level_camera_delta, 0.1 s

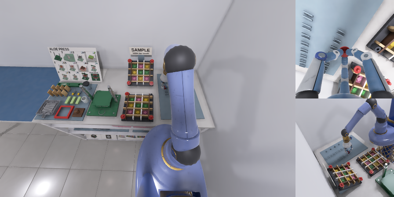R 139 634 533, 1 100 1, -100 1 3, 10, tips 0 -13 146, 11 6 146, -12 7 146. Base. Head 1 57. Camera 733, 0 84 54, 100 0 0

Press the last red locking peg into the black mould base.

R453499479500500501490t500509495i487493492m514493492 B500500500
